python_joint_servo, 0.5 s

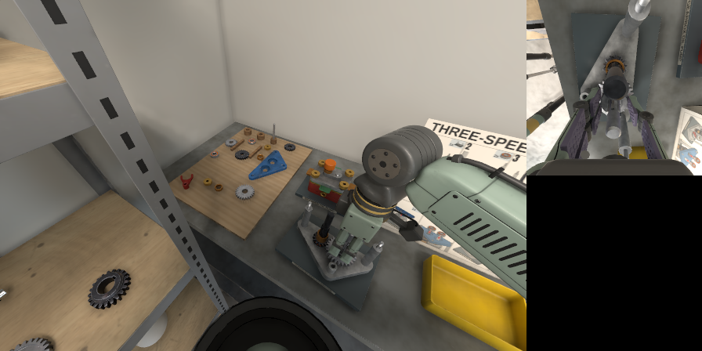R joints 110 104 -64 138 119 -96 -23, 454 -166 84, 0 0 -100, 83 -56 0, 40. Torso joints 618. Base. Head 3 44. Camera 238 4 492, 72 4 -69, 5 -100 0
arm.servo_j([1.917, 1.812, -1.123, 2.416, 2.070, -1.669, -0.399])
arm.gripper.move(0.040)
torso.move(0.618)
base.move(0.000, 0.000, 0.000)
head.move(0.054, 0.766)

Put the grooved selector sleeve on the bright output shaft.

arm.servo_j([1.917, 1.807, -1.129, 2.421, 2.061, -1.665, -0.397])
arm.gripper.move(0.056)
